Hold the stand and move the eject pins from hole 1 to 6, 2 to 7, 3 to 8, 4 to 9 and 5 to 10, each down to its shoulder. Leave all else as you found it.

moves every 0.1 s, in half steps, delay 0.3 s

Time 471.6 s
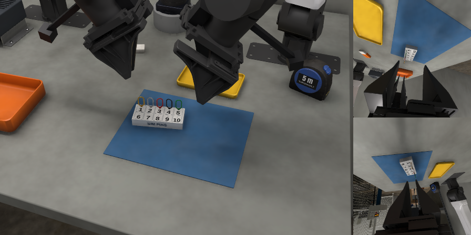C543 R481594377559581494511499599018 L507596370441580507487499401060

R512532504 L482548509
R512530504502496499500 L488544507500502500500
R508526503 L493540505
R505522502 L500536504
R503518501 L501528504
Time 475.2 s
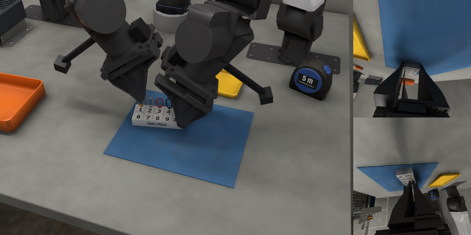C543 R484607377560580497506500600005 L500613373440579507485498401039

R499500498
hold
hold
R499492496499500498500
R497484497
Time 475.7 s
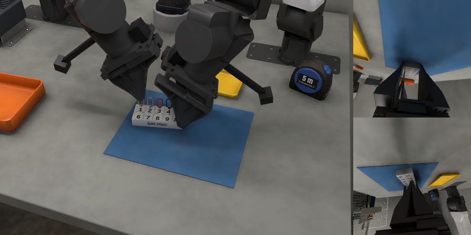C543 R485607377560580497506500600000 L500613373440579507485498401039

R497474497499500498500
R497468497
R497474493
R496484489500500500500
R495492482
R496498478
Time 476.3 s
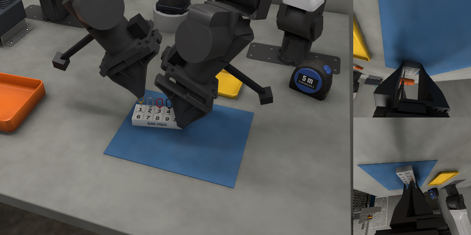C543 R484604377561580498506499600000 L500613373440579507485498401039

R497506480
R499512485
R499514492
R501514497502500499500
R499510498
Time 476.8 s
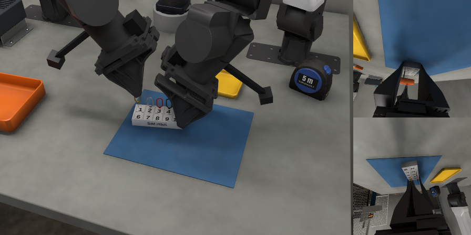C543 R483603373561580497506500600000 L500613373440579507485498401039

R499508498
R498510501
R497510503503500501500
hold
hold
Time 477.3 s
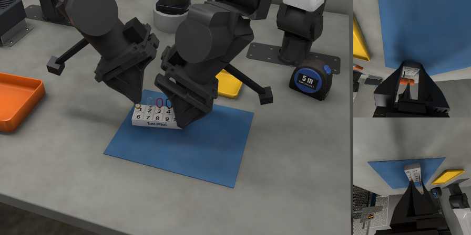C543 R483605372560580497506499600000 L500613373440579507485498401039

hold
R499510503
R500510504502500499500
R500510504
R505510509
R505510507
hold
R505508509
R503508507
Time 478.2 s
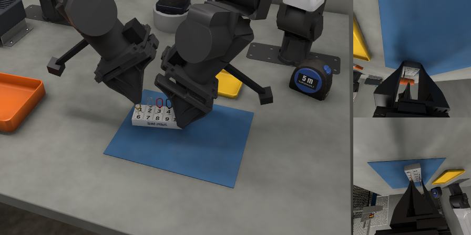C543 R484605372561579496506500600000 L500613373440579507485498401039

R495512504503500503500
R489516500504500505500
R490516502
hold
hold
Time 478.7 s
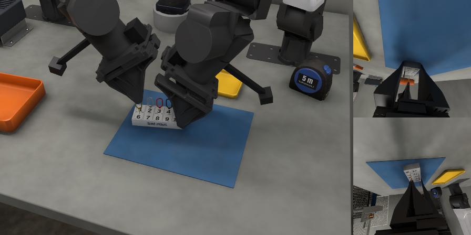C543 R484605372560580497506499600000 L500613373440579507485498401039

R496516501503502501500
R498522501
R496524500
R491518499503502501500
hold
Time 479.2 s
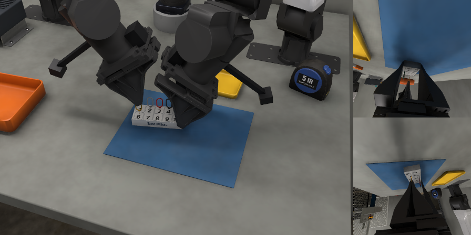C543 R484607372560580497506499600000 L500613373440579507485498401039

R494516502
hold
hold
R494516500503502503514
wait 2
R494510500501500502500
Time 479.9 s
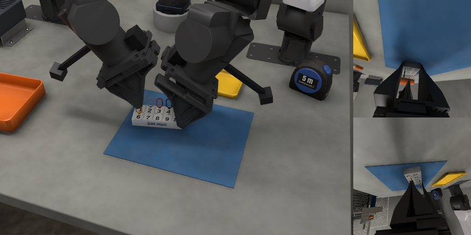C543 R484607372561579497506499600003 L500613373440579507485498401039

R496496500500500500500
R499476496496500495500
R502462495495500491500
R504460499495500487500
R510468505496500484500
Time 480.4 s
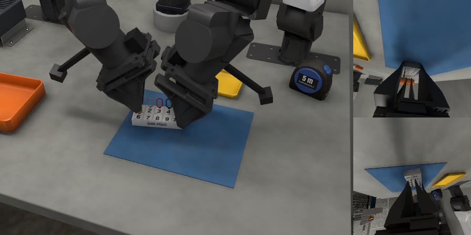C543 R483608372561579498506498600014 L500613373440579507485498401039

R521476515495500482500
R527486520495498482500
R523496521498500484500
R522504517499500485500
R517510515498500490500
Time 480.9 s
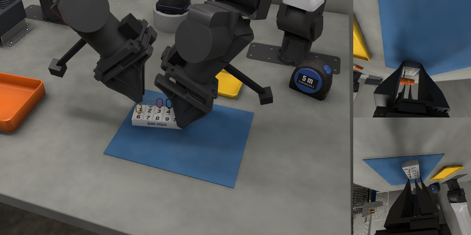C543 R486602374569572496506500600014 L500613373440579507485498401039

R510516509500498494500
R504522505501498497500
R503520503502498499500
R504518505
R501514504
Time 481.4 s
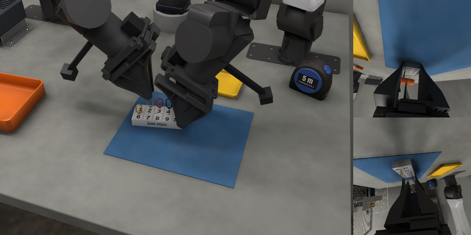C543 R489605376574567495506500600014 L500613373440579507485498401039

R499506503502500499500
R501502502
R501502504500500500494
hold
R498502501
